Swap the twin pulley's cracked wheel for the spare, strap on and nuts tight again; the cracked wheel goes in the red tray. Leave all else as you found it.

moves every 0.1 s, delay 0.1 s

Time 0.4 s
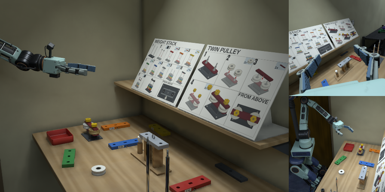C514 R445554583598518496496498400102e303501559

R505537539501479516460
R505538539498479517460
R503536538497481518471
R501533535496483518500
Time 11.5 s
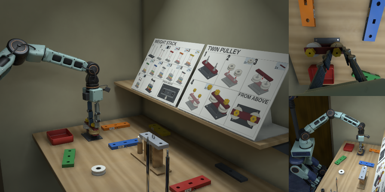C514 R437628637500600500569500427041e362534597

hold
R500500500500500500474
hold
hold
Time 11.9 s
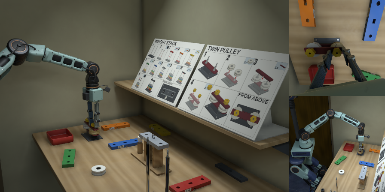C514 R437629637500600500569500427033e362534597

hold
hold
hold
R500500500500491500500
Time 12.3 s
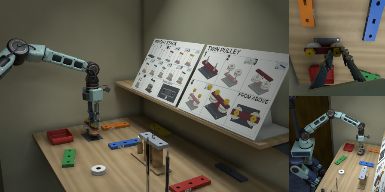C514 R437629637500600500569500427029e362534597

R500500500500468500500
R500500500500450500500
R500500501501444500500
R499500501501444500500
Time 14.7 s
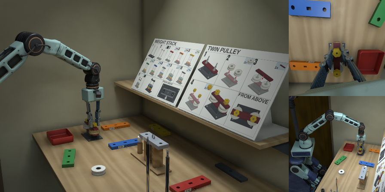C514 R437629637500600500437500423029e386523574

R500499500500444500500
R500499500500444500500
R500499500500443500500
R500499500500444500500
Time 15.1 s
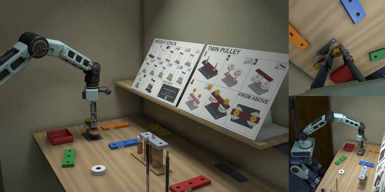C514 R437629637500600500528500404029e392524569

R500499500501444500500
R500499500501453500500
R500499500500475500500
hold
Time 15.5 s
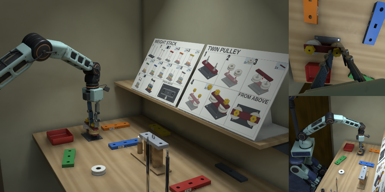C514 R437629637500600500580500440029e396525566

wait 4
R500498500
hold
hold
R500498500500500500511
hold
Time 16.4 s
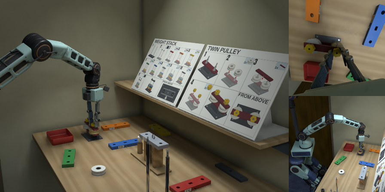C514 R437629637500600500580500440029e396525566

hold
hold
R500501500500508500500
R500501500500530500500
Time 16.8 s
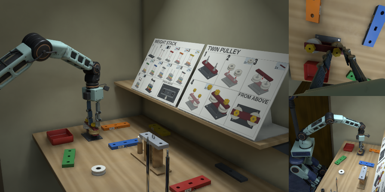C514 R437628637500600500577500436041e396525566

R500500500500549500500
R500500500500556500500
R500500500500557500500
R500500500500556500500
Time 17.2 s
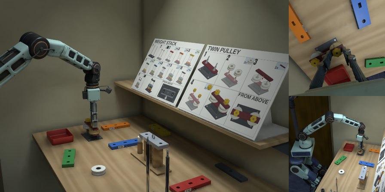C514 R437628637500600500508500400041e391524570

R500500500500557500500
R500500500500556500500
R500500500500556500500
R500500500500556500500
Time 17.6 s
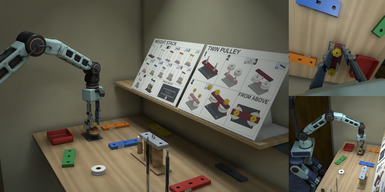C514 R437628637500600500430500429041e387523574

R499500500500556500500
R499500500500556500500
R500501500500556501500
R500501500500556501500
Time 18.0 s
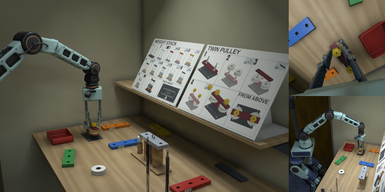C514 R437628637500600500400500506041e382522578

R500500500500556500500
R500500500500556500500
R500500500500557500500
R500500500500556500500
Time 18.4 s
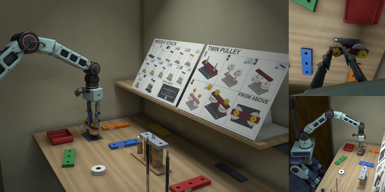C514 R437628637500600500440500580041e378523582

R500500500500557500500
R500501499500556501500
R500501500500557501500e488506512
R500500500500556500500
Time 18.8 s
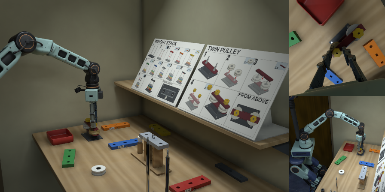C514 R437628637500600500521500598041e373525586

R500500500499556500500
R500500500500556500500
R500500500500556500500
R500500500500557500500
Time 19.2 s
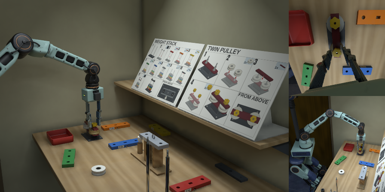C514 R437628637500600500588500548041e369527590

R500501500500556500500
R500501500500557500500
R500500500500556500500
R499500500500556501500
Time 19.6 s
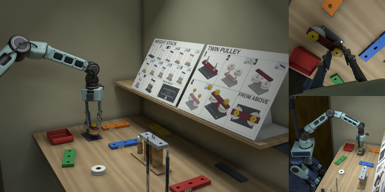C514 R437628637500600500594500465041e365530594

R500500500500548501500
R500500500500526500500
hold
R500500500
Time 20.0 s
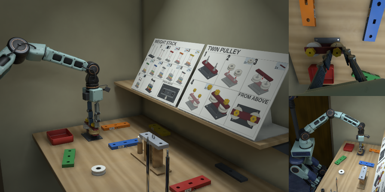C514 R437628637500600500569500428041e363532596

hold
R500500500500500500500
R500500500500500500475
hold
hold
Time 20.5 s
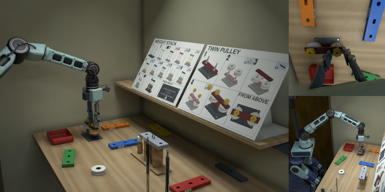C514 R437628637500600500569500428036e363532596

hold
hold
hold
R500500500500499500500
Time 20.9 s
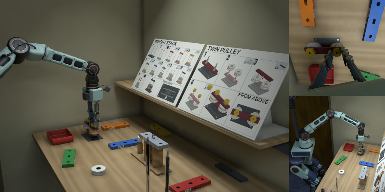C514 R437628637500600500569500428029e363532596

R500500500500481500500e501500499
R500499500500458500500
R500499500500446500500
R500499500500443500500
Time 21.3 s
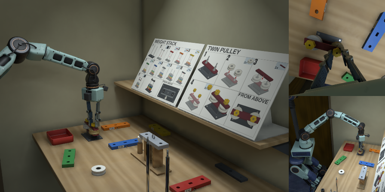C514 R437628637500600500596500472029e365530594

R500499500500443500500
R500499500500444500500
R500499500500443500500
R500499500500444500500
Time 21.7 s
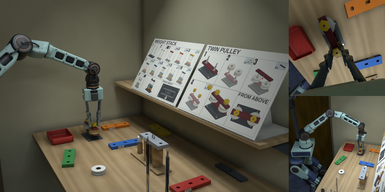C514 R437628637500600500589500546029e368528591

R500499500501443500500
R500499500501444500500
R500499500500444500500e508495492
R500499500500443500500
